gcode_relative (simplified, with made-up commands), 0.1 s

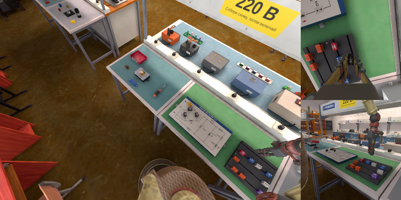R 688 -129 115, 0 0 -100, 100 -8 0, 19. Base. Camera 17 241 1055, 26 38 -89, 82 -57 -1

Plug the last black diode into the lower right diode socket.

G91 G1 X-7.6 Y16.9 Z0.7 A-0.1 B-0.1 C-4.3 S0.3
